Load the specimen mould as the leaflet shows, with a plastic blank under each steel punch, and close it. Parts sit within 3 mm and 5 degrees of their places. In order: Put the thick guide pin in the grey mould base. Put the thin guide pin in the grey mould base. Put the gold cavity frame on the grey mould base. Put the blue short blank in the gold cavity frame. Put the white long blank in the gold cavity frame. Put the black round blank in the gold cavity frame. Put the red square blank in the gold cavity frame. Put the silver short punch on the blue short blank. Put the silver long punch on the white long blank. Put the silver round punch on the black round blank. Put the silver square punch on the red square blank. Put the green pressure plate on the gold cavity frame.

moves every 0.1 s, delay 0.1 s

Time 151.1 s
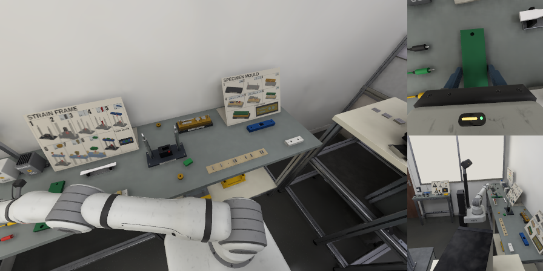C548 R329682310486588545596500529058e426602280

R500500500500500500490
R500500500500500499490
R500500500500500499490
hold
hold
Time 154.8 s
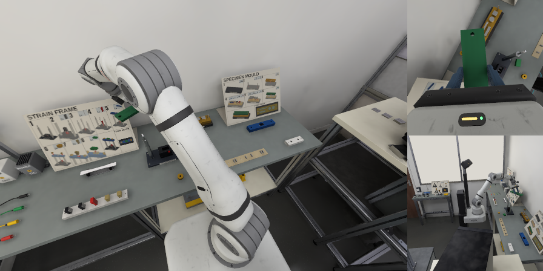C548 R427616401530588537578500437056e475541319

R556523525500513500500
R554528522500512499500
R554532519500512499500
R554534518500513500500
R554535517501513500500
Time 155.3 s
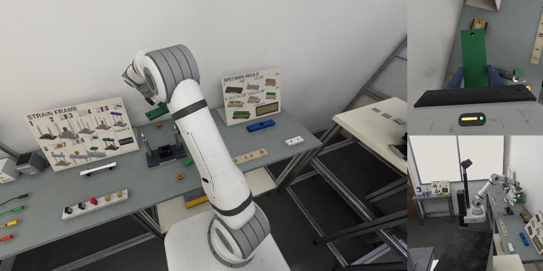C548 R456631414537588529562500421056e484541328

R554535517500512500500
R553535516500512500500
R552535516500512500500
R547534515500511499500
R541531513500510499500
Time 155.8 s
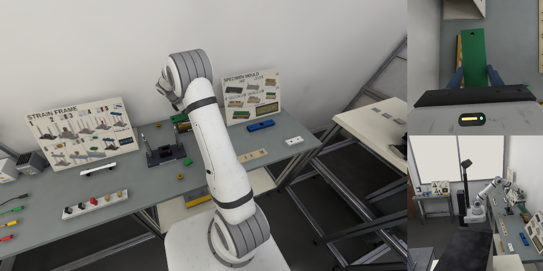C548 R483650424542588520543500410056e492547340

R531526509501508500500
R522520506501505500500
R512512503
R504507501500501500500
R500502500
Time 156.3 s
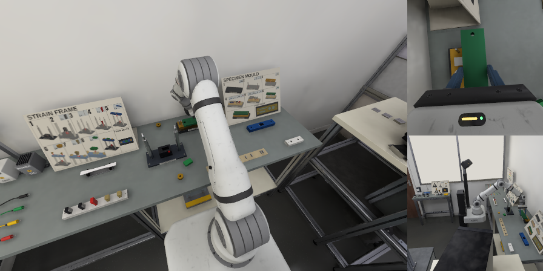C548 R496662428545588516533500406056e496554349

hold
hold
hold
R500499500
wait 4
R500498499
hold
R500498499
hold
hold
R497499502
